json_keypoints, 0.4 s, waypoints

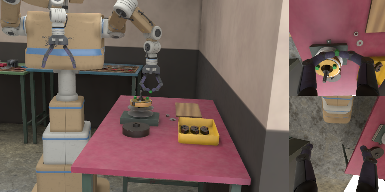R 284 7 280, 0 0 -100, 0 100 0, 126, tips 0 -74 146, 0 74 147. L 225 466 139, 1 0 -100, 18 98 1, 9, tips 0 13 130, 0 -12 131. Base. Camera 1871 270 513, -97 10 -23, 9 100 3
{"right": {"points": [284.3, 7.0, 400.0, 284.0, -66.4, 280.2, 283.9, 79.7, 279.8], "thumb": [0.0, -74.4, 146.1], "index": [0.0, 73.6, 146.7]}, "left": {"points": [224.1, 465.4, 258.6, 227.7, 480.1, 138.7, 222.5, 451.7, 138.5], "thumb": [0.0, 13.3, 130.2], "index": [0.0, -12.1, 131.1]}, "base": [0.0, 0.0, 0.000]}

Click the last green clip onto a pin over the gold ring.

{"right": {"points": [284.3, 7.1, 400.0, 284.0, -66.2, 280.1, 284.0, 79.9, 279.8]}, "left": {"points": [322.1, 411.6, 299.0, 324.0, 421.2, 179.0, 320.4, 401.6, 179.0], "thumb": [0.0, -0.7, 121.3], "index": [0.0, 10.4, 115.1]}, "base": [-0.2, 0.2, 0.000]}
